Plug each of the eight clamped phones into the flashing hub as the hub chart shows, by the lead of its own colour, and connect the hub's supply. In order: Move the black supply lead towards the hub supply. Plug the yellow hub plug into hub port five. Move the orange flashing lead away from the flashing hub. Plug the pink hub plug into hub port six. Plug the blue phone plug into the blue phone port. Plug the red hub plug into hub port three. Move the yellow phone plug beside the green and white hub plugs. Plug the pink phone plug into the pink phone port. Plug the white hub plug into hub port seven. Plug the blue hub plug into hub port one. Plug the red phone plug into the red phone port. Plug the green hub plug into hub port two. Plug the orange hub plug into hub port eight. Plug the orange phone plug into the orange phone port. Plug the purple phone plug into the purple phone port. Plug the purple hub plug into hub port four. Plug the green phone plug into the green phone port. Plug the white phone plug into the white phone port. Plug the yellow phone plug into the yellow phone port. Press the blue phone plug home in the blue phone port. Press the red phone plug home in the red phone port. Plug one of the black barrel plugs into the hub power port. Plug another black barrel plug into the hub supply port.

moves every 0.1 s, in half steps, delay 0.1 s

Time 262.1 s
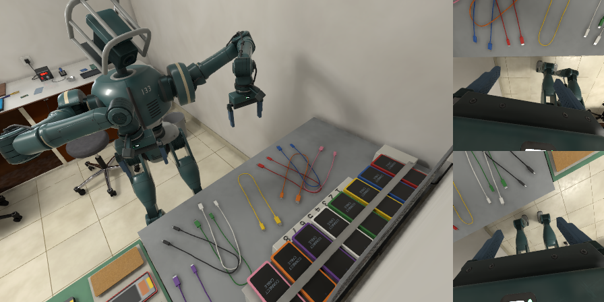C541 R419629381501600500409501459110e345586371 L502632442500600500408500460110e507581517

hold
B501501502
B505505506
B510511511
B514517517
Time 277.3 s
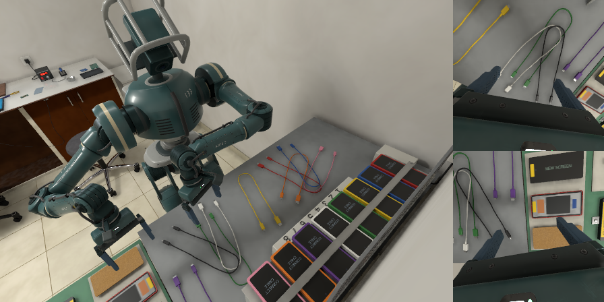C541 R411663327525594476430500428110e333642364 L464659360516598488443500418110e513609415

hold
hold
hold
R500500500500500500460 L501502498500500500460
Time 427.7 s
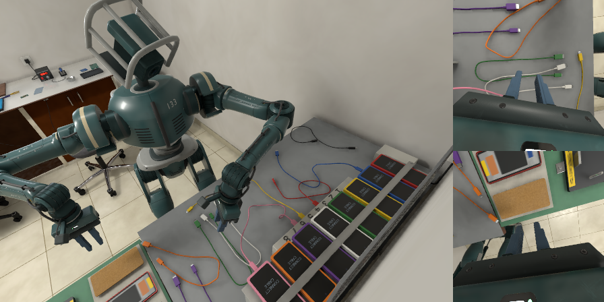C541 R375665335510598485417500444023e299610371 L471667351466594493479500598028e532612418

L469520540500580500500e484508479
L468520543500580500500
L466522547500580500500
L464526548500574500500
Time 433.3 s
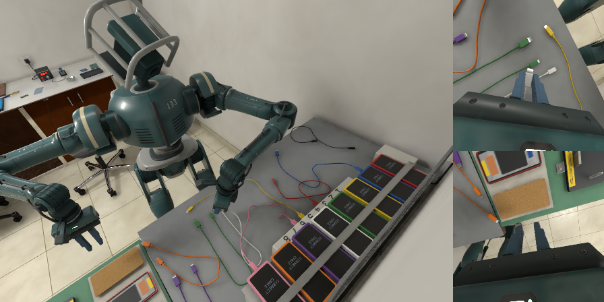C541 R375665335511598486417501444023e299610371 L470674369465594503509500600015e537617426

L553480486500428500500
L553480486500428500500
L552480487500428500500
L552480487500428500500
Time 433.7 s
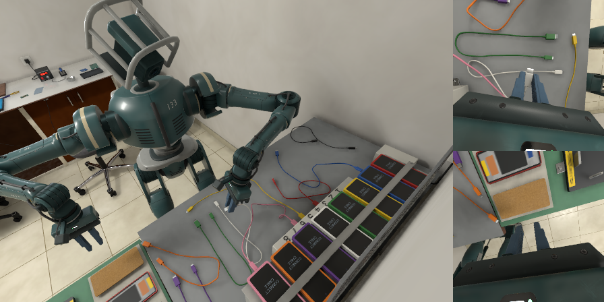C541 R375665335511598485417501444023e299610371 L483669366470594483451500587015e542613439

L550480488500428500500e507482524
L550480488500428500500e505478518
L552480487500428500500
L553480486500428500500
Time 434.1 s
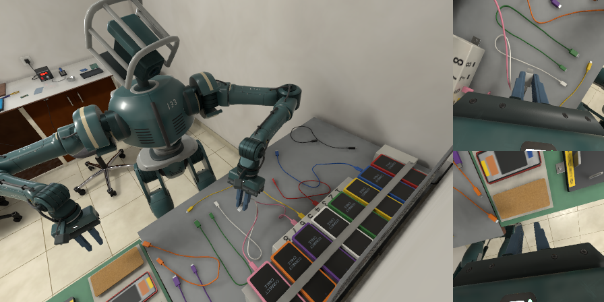C541 R375665335510598486417501444023e299610371 L494665363483594470413500550015e544609444

L553478486500428500500
L553478486500428500500
L555476485500428500500
L559476485500430500500
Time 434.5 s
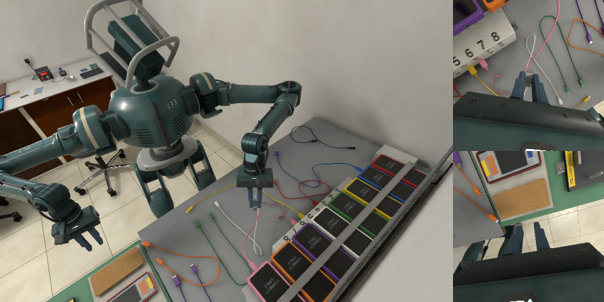C541 R375665335510598485417501444023e299610371 L504660361498594465400500505015e544608444

L564476484500432500500e497484488
L567478485500436500500e496480486
L565496483500448500500e496490486
L559526485500460500500e498512489
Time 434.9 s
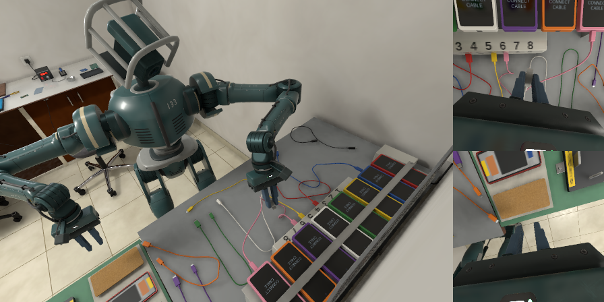C541 R375665335510598485417500444023e299610371 L518655357515594469410500456015e543605442

L540572488502478499500e499528491
L517608493
L503614498499500498500
L502598499
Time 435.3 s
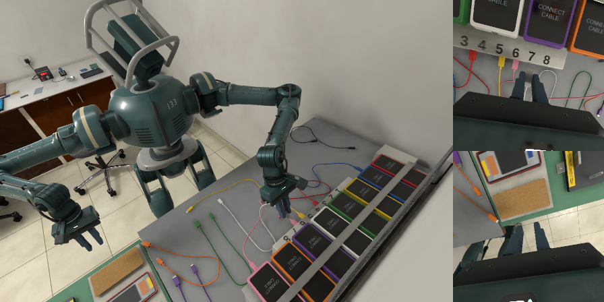C541 R375665335510598485417501444023e299610371 L526669354521594473420500440015e542610439

L502568499
L501538497
L501518497
L502508499
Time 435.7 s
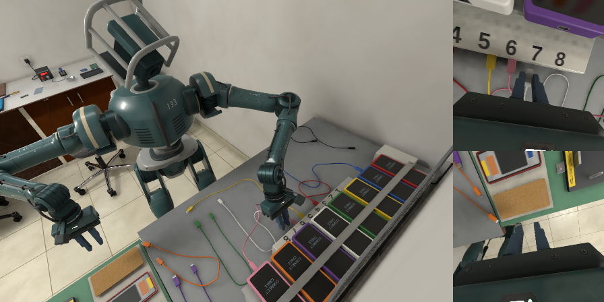C541 R375665335510598485417501444023e299610371 L527684354521594473420500440015e542617438

L502502499
hold
hold
hold
L499500496501498502500
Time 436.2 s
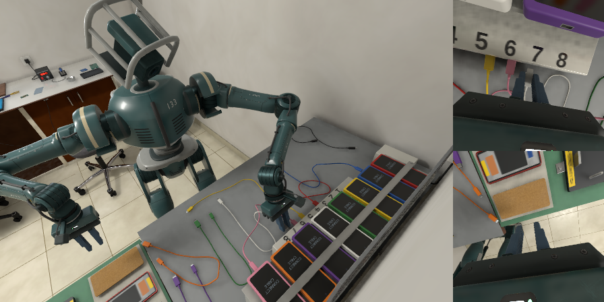C541 R375665335510598485417501444023e299610371 L527685354521594472420500440015e542617438

L500500493
L503500491
L506500491
L506500491
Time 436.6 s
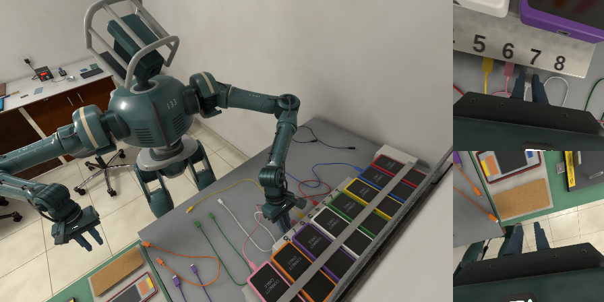C541 R375665335510598485417501444023e299610371 L527685352520594473421500439015e541617436

L506500491
L506500491
L508500490
L509500489
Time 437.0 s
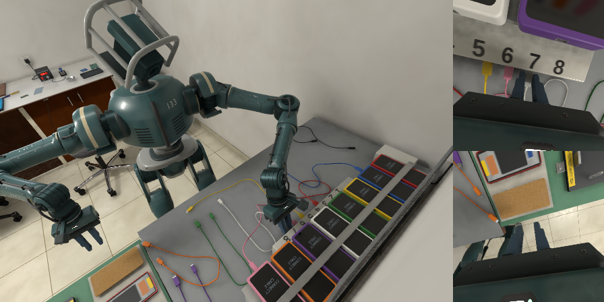C541 R375665335511598485417501444023e299610371 L528685351520594474421500439015e541617435

L512500485
L513500484e498492494
L514500481
L508500490
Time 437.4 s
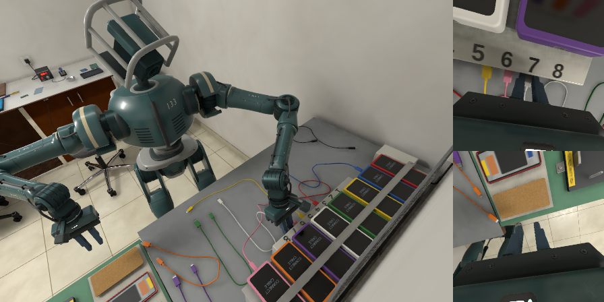C541 R375665335511598485417501444023e299610371 L529685350519595475421500439015e540617434

L506500494
L502500496
L500500500
hold
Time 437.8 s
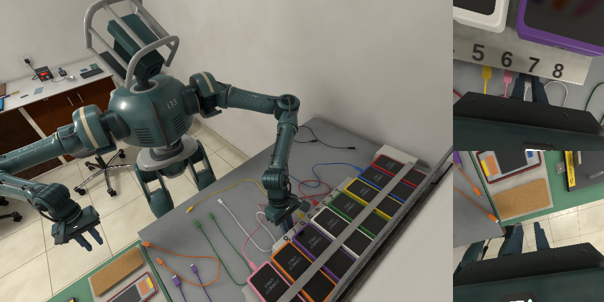C541 R375665335510598485417501444023e299610371 L529685350520594474421500439015e541617434

hold
hold
L500500500500500500513
hold
hold
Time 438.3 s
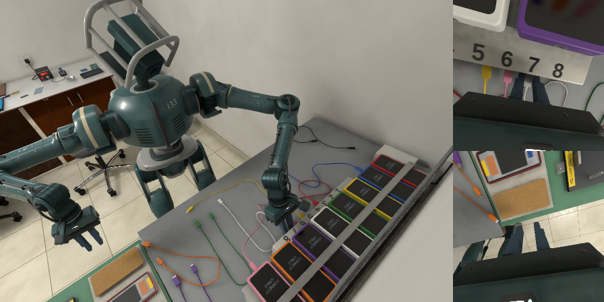C541 R375665335510598485417501444023e299610371 L529685350520594473421500439022e541617435

hold
L498488501
L495468503
L494438506500494500500
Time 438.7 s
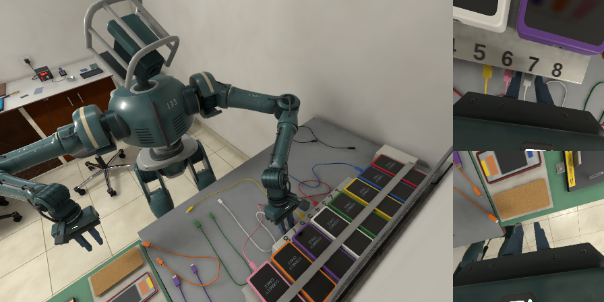C541 R375665335510598486417501444023e299610371 L529684350520594473421500439028e541616435

L494408506501486502500
L494388506501476502500
L494382506501466502500e494450484
L496386508504456502500e492444484
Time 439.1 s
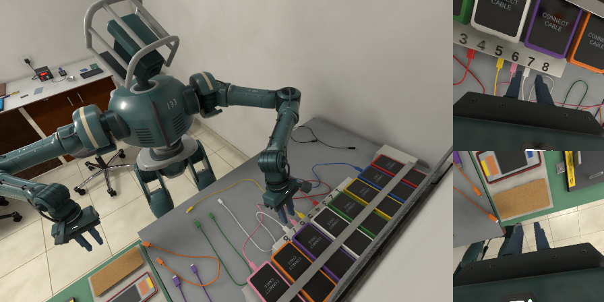C541 R375665335510598485417500444023e299610371 L528663352523594476429500429028e541610436

L498392516502450503500
L502416539502448503500
L510452573502446503500
L515484595502444503500
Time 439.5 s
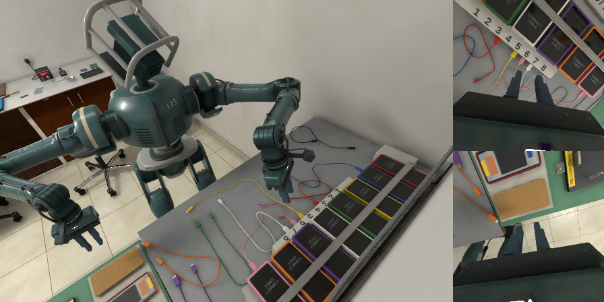C541 R375665335511598486417501444023e299610371 L528643358528595487460499408028e540600434

L517496602501442502500
L514498601501442502500e516500564
L513500599502440503500e514498568
L513502599501440504500
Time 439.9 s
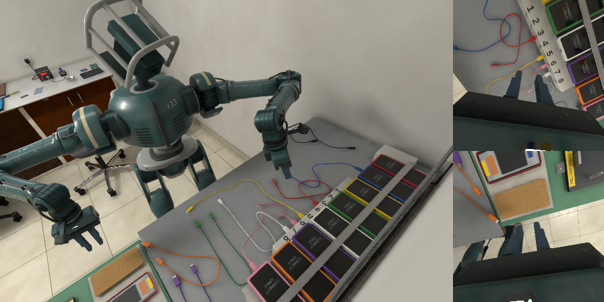C541 R375665335511598486417501444023e299610371 L531641380529596500502499400028e544600447

L512502598501440504500
L509506597501440504500
L508516595499440503500
L508530595499440503500
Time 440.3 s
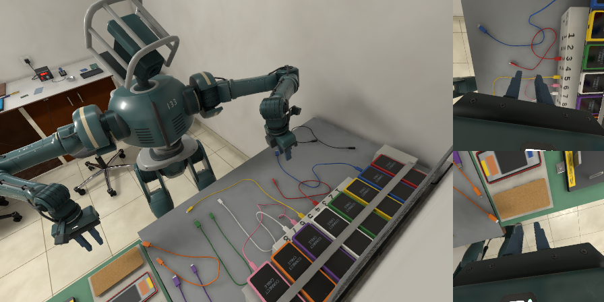C541 R375665335511598486417501444023e299610371 L533642401523597511545500411028e546601462

L506542592499440503500
L505550590499442503500
L505552588499442503500
L507554589497444502500
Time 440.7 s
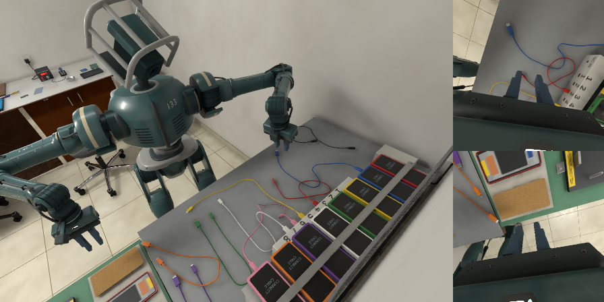C541 R375665335511598486417501444023e299610371 L535651420515597519579500439028e544606480

L506558592498448501500
L505560595498450501500
L507564594498452501500e442512594
L507568587498460501500e443510581
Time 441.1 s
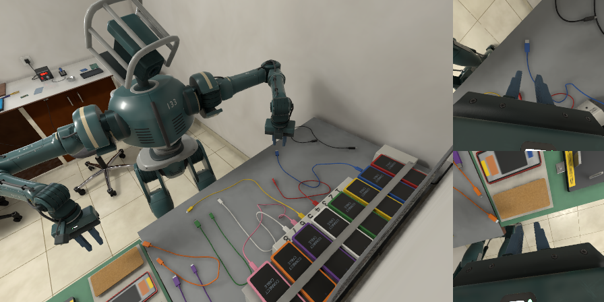C541 R375665335511598486417501444023e299610371 L536666443505598521598500478028e532610506

Re500502500 L504570572498470501500e453504560
L503560548500480500500e468496535
L503542527e486496514
L502526511e494500506
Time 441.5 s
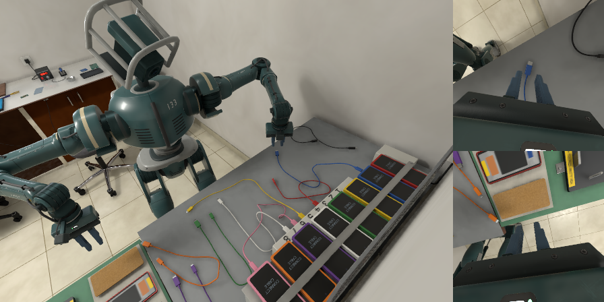C541 R375665335510598485417500444023e299610371 L537678454501598521600501494028e525610515

L499514503
L500506500
L500502500
hold
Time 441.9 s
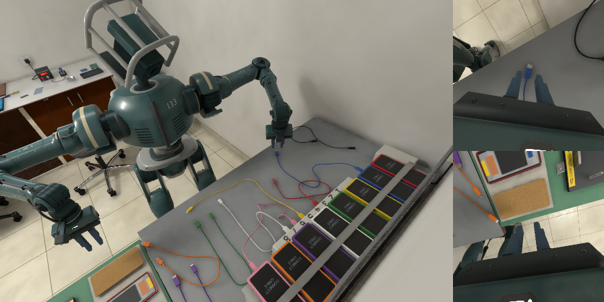C541 R375665335510598485417501444023e299610371 L537680454501598521600501494028e525610515

hold
L501522497499502498500
L501542494
L502546496e510508486
L501540497500502500500e504520495
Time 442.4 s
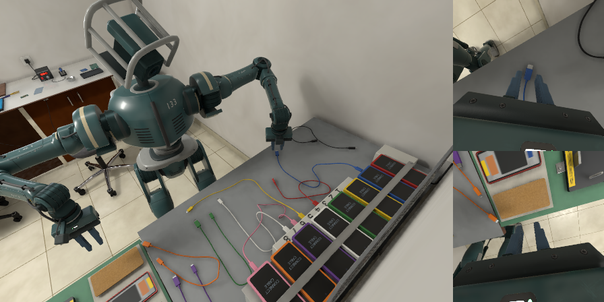C541 R375665335510598486417501444023e299610371 L537686453501598521600500493028e527610513

L499528498e502518496
L500520500e501514497
L500510500e500508500
Le498506501
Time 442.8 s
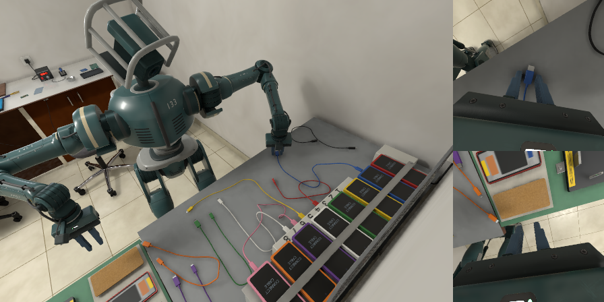C541 R375665335511598485417501444023e299610371 L537691453502598521600500492028e527614513

L500506500500500500472
hold
hold
hold
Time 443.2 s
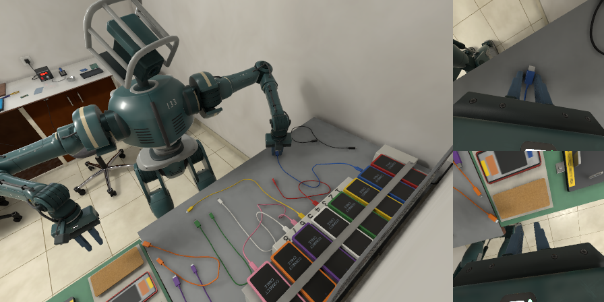C541 R375665335511598485417501444023e299610371 L537691453501598521600500492019e527614513

hold
hold
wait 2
L503480501500502500500
L504456495500508500500
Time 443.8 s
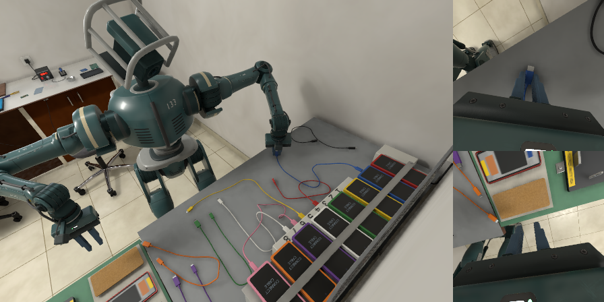C541 R375665335511598485417501444023e299610371 L537691453502598521600500492015e527614513

L509440477500528500500
L519438461500548500500
L529448447501560502500
L535462441500566500500
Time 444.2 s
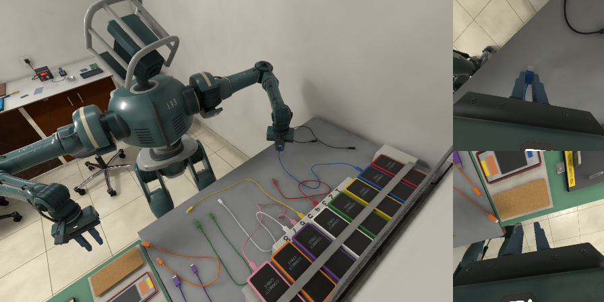C541 R375665335510598485417501444023e299610371 L540679447507598519594500467015e528614512

L535470441500570500500
L534474443500570500500
L533476445500572500500
L531476446500572500500
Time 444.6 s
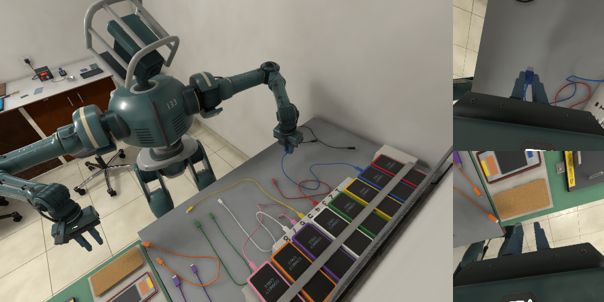C541 R375665335510598485417500444023e299610371 L548672435515598514566500425015e534611503

L532476447500574500500
L532476447500574500500
L531478448500574500500
L529476447497574499500
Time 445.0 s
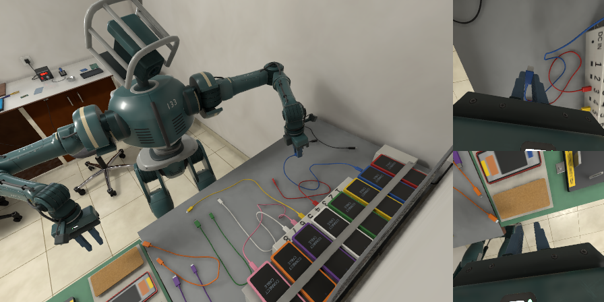C541 R375665335510598485417501444023e299610371 L554667423520598504517501401015e538610497

L531476446499572498500
L533476445500572500500
L535476441500572500500
L538478438500570500500
